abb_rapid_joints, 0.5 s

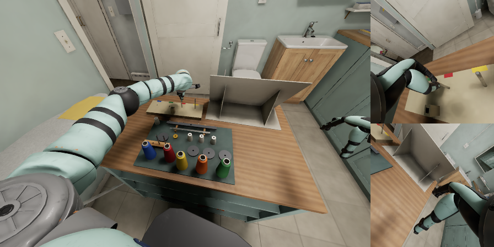R joints 101 95 -92 123 -121 60 -146, 488 -292 233, 0 0 -100, 99 15 0, 81, tips 13 -10 103, 18 89 104, 3 90 105. L joints 83 41 -77 49 76 -80 101, 706 299 94, 0 0 -100, -74 -68 0, 0, tips 13 -32 104, 14 -47 104, 5 -37 56. Torso joints 236. Base. Camera 142 30 559, 61 27 -74, 36 -93 -5
T_ROB_R: MoveAbsJ [101.3,95.0,-91.6,123.0,-120.9,60.1,-146.1], vmax, fine, tool0;
T_ROB_R: g_MoveTo 80.6;
T_ROB_R: Set_thumb [12.7,-10.4,103.3];
T_ROB_R: Set_index [17.8,89.0,104.3];
T_ROB_R: Set_middle [3.4,89.6,105.3];
T_ROB_L: MoveAbsJ [82.6,40.6,-76.6,48.9,76.2,-80.0,101.0], vmax, fine, tool0;
T_ROB_L: g_MoveTo 0.0;
T_ROB_L: Set_thumb [13.2,-31.8,103.6];
T_ROB_L: Set_index [13.6,-47.0,104.4];
T_ROB_L: Set_middle [5.5,-36.8,55.5];
Set_torso [236.3];
Set_base [0.0,0.0,0.0];

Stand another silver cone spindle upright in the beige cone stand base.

T_ROB_R: Set_thumb [12.6,-10.3,103.3];
T_ROB_L: MoveAbsJ [82.6,40.5,-76.6,48.7,76.1,-79.8,100.9], vmax, fine, tool0;
T_ROB_L: g_MoveTo 4.6;
T_ROB_L: Set_thumb [13.0,-26.6,104.2];
T_ROB_L: Set_index [13.2,-51.4,104.9];
T_ROB_L: Set_middle [5.5,-37.2,58.0];
Set_base [0.1,0.0,0.0];
